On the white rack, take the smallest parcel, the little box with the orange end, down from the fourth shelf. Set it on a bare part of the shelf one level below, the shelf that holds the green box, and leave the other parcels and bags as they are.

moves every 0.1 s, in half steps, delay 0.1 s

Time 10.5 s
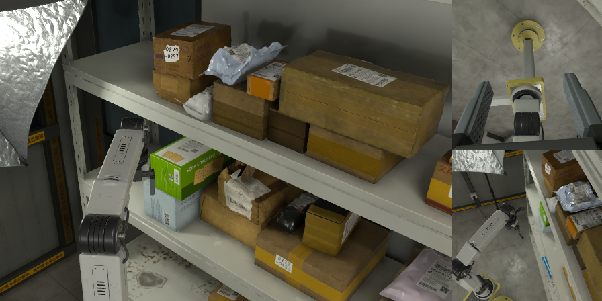C529 R448698534500600499600500508068

hold
R517486497504496493500
R543464495510490480500
R559448494517486471500
R564442492519486467500
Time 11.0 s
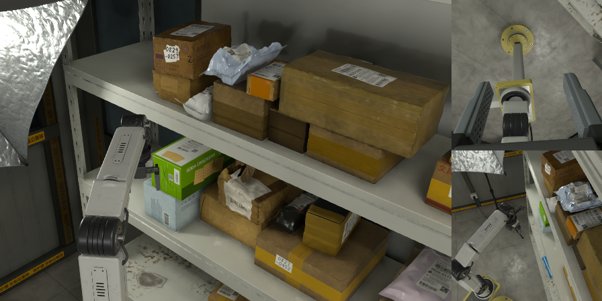C529 R454693534509599504599490513068

R566440493519486467500
R566440493516486468500
R566442493516484468500
R566440493517484466500
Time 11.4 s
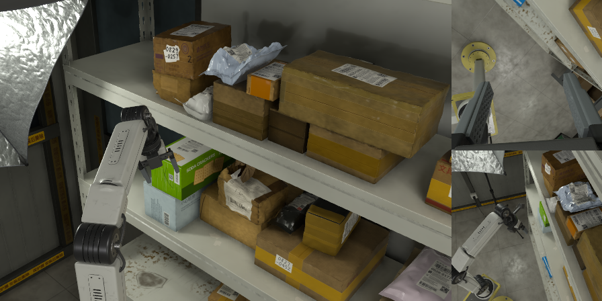C529 R468680532531593519592466520068

R564440492519486467500
R564440492519486467500
R564440492516486468500
R564438494516486468500
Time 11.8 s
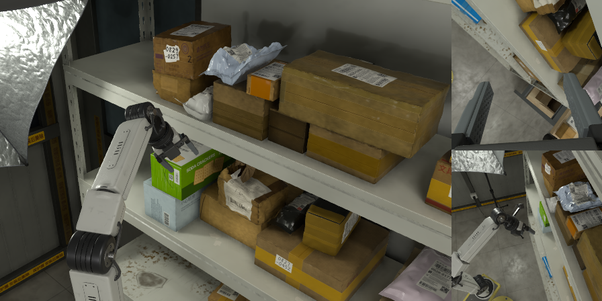C529 R482668531549580536578442524068

R564438494519484467500
R566438493519484467500
R564438492519486467500
R564438494519486467500
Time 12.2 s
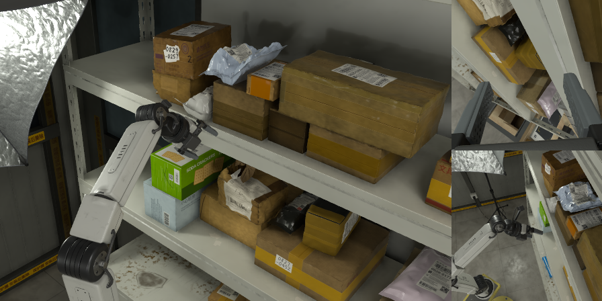C529 R496654529560561551559423522068

R562438493518486469500
R560436492516486468500
R557434493516486468500
R556434495519486467500
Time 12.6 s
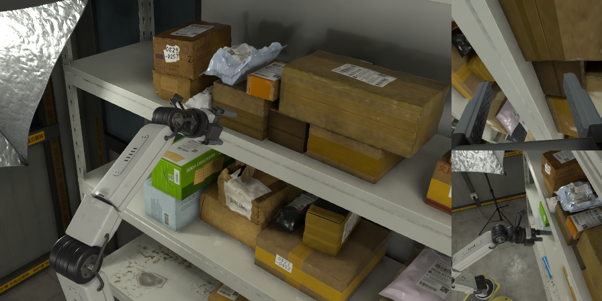C529 R509641528566539565537409517068

R556436495519486467500
R555436494517486466500
R553440493516486468500
R550446494515488470500
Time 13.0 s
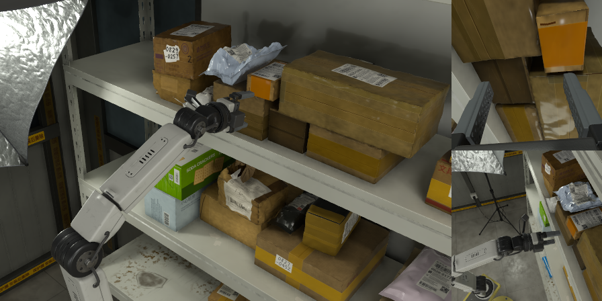C529 R521627527564514576513401507068

R536460496512492477500
R516482499
hold
R500500500
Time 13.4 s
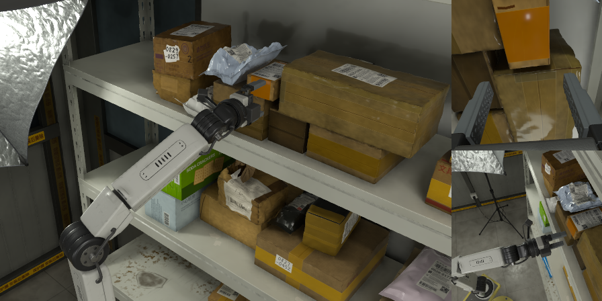C529 R527620527561500579500400500068

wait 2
R510498516502496501500
R519496532500494500500
R528498541500496500500
R528498541500498500500
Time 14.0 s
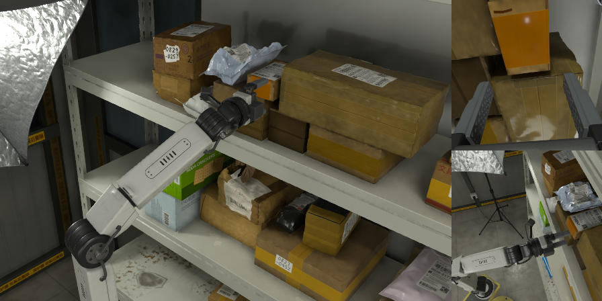C529 R529620530559500581500400500068

R526498540500498500500
R524498537
R519500528
R516500522500500500497
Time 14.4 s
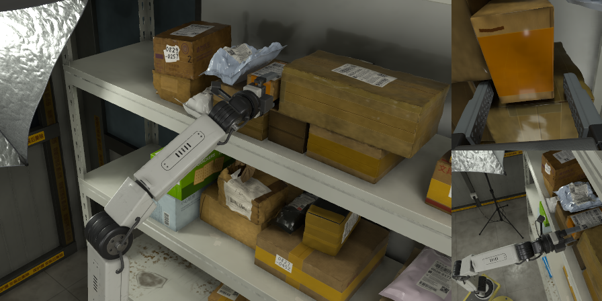C529 R535620538558500581500400500068

R509500513
R505502507500500500497
hold
R502500501500500500497
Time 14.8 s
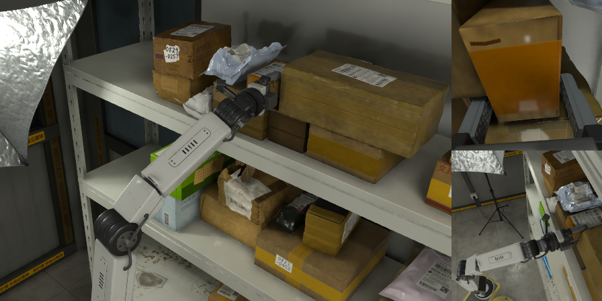C529 R537620541558500581500400500062

hold
R500500500500500500497
hold
R500500500500500500497
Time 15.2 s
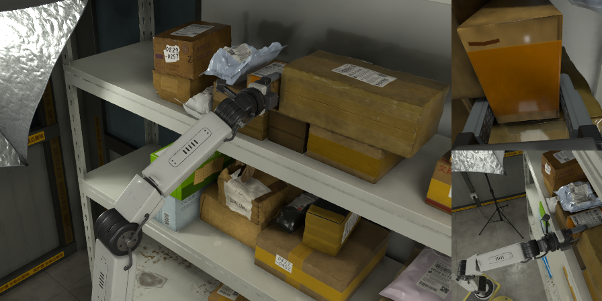C529 R537620541558500581500400500056

R500500500
R500500500500500500497
hold
R500500500500500500497
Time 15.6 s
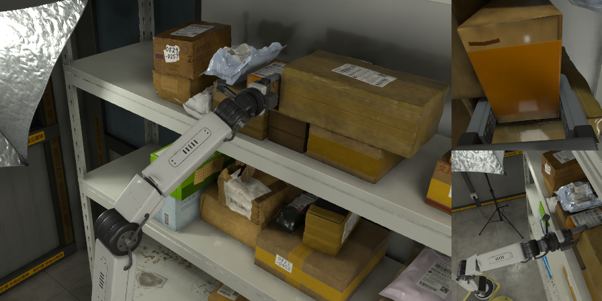C529 R537620541558500581500400500051

hold
R496498494500500500497
R484496478500504500500
R470494458500508500500
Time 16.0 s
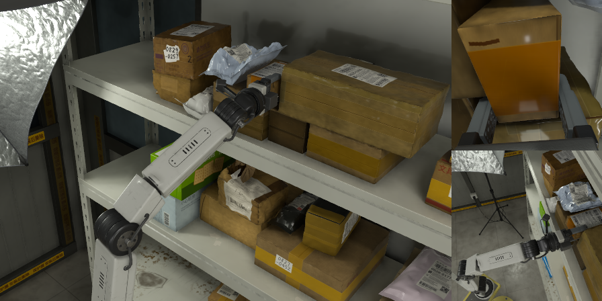C529 R537620541558500581500400500050

R453492438500510500497
R443494431499514502500
R441494440496518503500
R447496455495520504500
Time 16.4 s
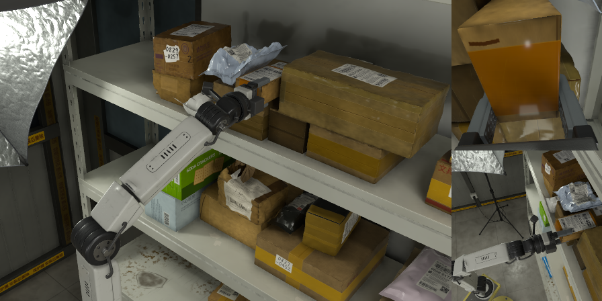C529 R528618529564501577501400501050

R451496464495522504500
R459494475496522503500
R464494482498522504500
R467494485498524504500
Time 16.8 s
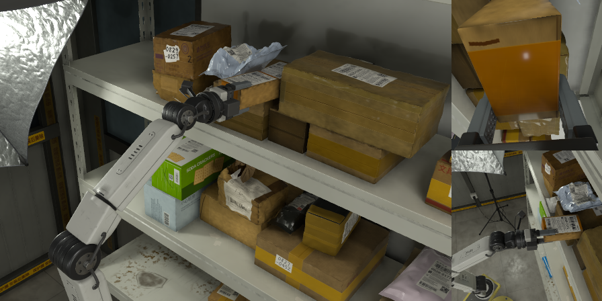C529 R518618521576505565504400504050

R463492484499526502500
R460492482500528500500
R455494479500530500500
R451500477501534498500
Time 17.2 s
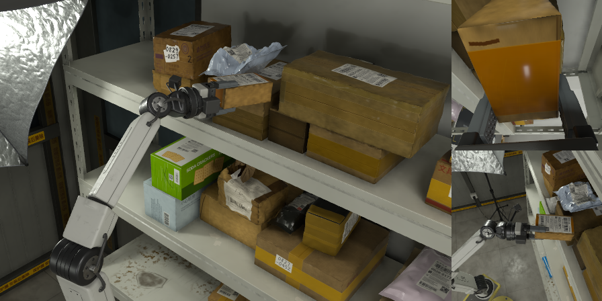C529 R510616518586507550506400504050

R449512476501538498500
R447528480502538496500
R451550486501536494500
R454574492501536494500
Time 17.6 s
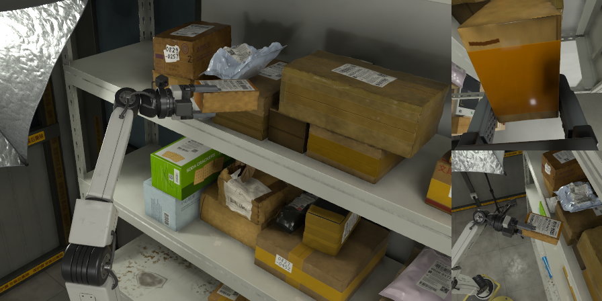C529 R498619513597506525506400501050

R462592499500532496500
R472604506499526497500
R482610509499520497500
R487610512499516497500
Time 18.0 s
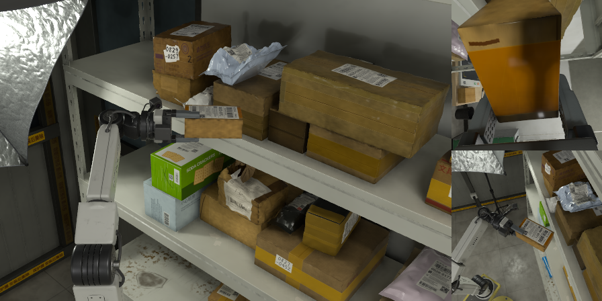C529 R490637512600502503502400500050

R491610513498512499500
R491610513500510500500
R494610512500510500500
R495610513500510500500
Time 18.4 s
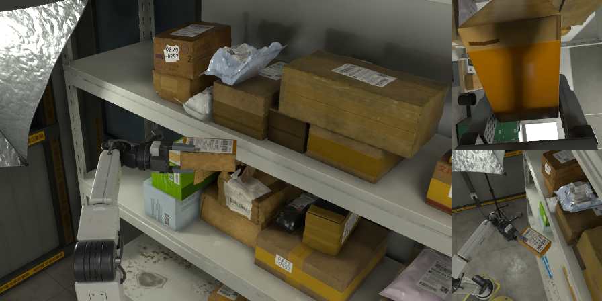C529 R487660515600500493500400500050

R498608517499508502500
R500606522499506502500
R504606527502504501500
R507606530
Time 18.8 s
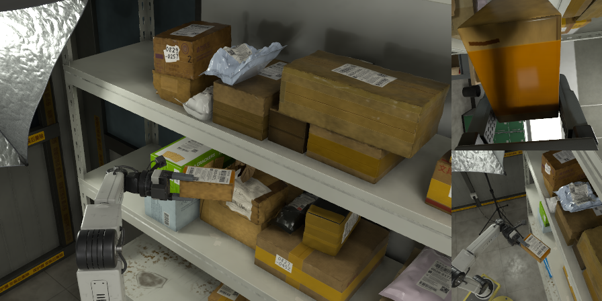C529 R487683518599500487500400500050

R511604535500502500500
R515602537
R516600539499500502500
R517600542
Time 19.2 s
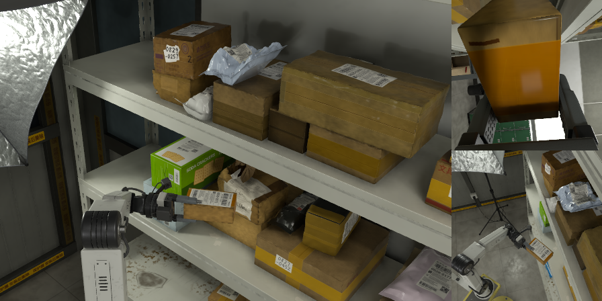C529 R489706526599499485499400500050

R517600542500496500500
R518598543
R520598544502496501500
R520598544
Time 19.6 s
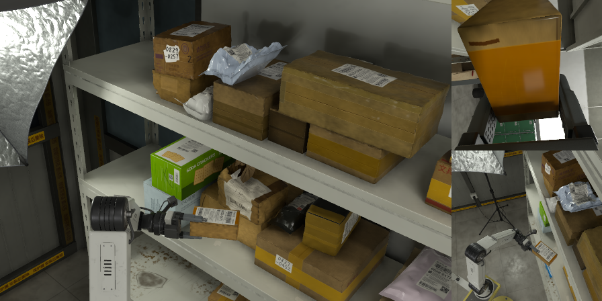C529 R493727535599499487499400500050

R519600541500498500500
R519598537500498500500
R516590531
R513574522500498500500
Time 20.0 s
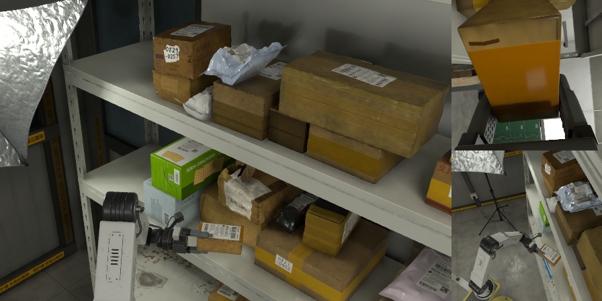C529 R497748543599500489500400500050

R509552513
R504524506
hold
hold
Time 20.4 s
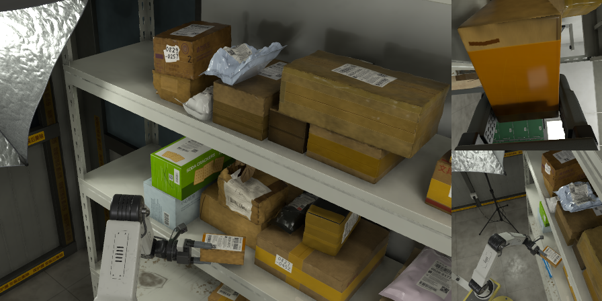C529 R499760547599500490500400500050

hold
hold
R502510501
R503522504
R503526504
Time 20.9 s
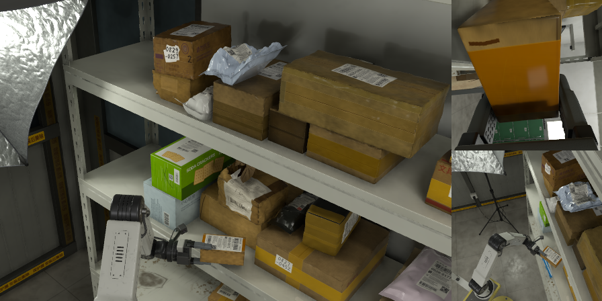C529 R499762547599500490500400500050

R503524504
R502520501
R500514500500500500518
hold
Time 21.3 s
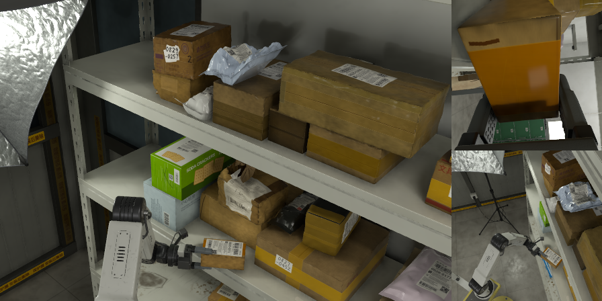C529 R500766547599500490500400500050

R500502500
hold
R499500497
R489500481
R480496465
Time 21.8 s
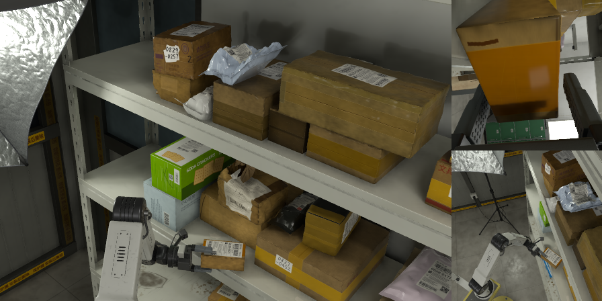C529 R500767547599500490500400500068

R479474467
R484456483
R492462507500498500500
R494478529500494500500
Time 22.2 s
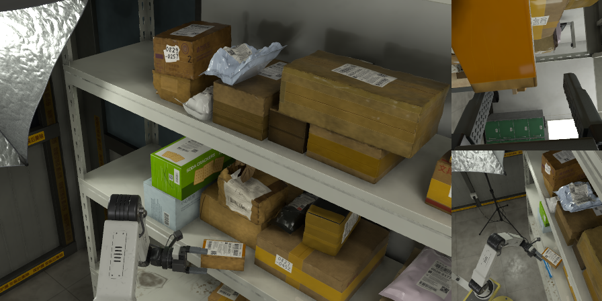C529 R496762542599500490500400500068

R498490544500488500500
R499498551500482500500
R502500553500480500500
R504500549500482500500
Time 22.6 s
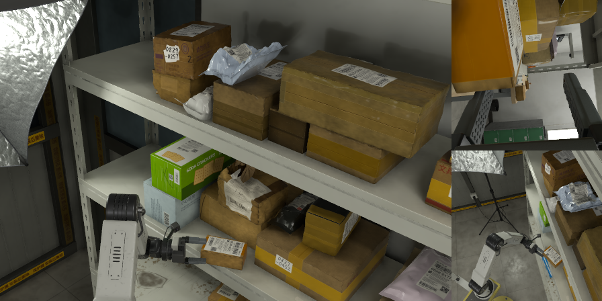C529 R495759550600500498500400500068

R506500541500484500500
R507500530500488500500
R504500518500492500500
hold
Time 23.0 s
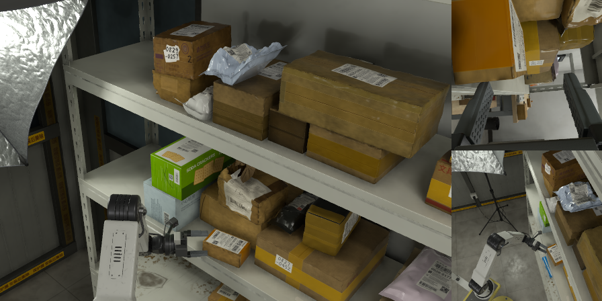C529 R496759558600500509500400500068

hold
hold
R480496474
R458492447
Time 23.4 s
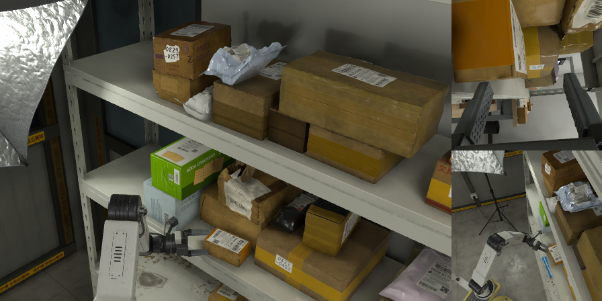C529 R496759559599500511500400500068

R444488433
R442488430
R443488431
R450490439
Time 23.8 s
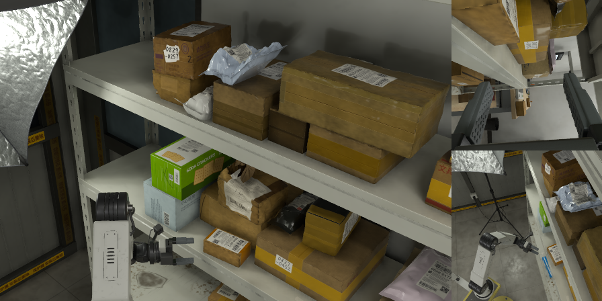C529 R484756545599500511500400500068

R470494462500502500500
hold
hold
hold
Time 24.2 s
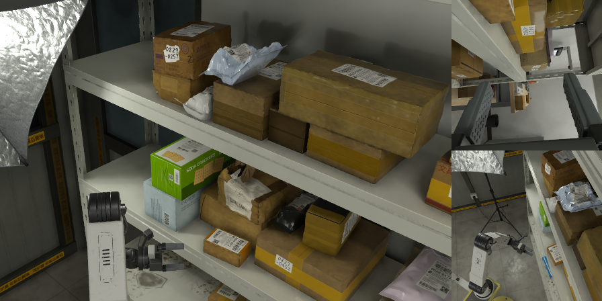C529 R479755538599500511500400500068

hold
hold
hold
hold
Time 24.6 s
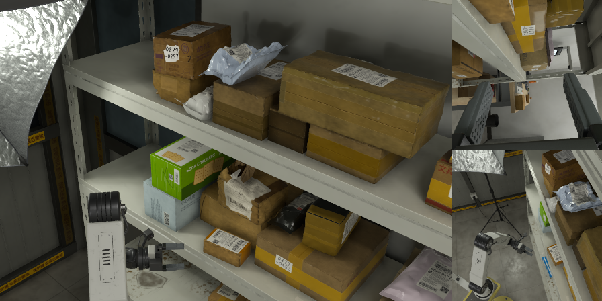C529 R479755538599500510500400500068

hold
hold
hold
hold
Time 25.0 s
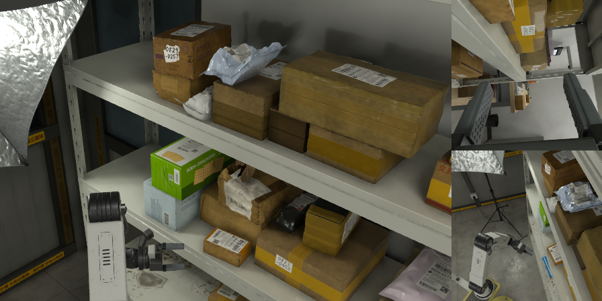C529 R479755538599500510500400500068

done
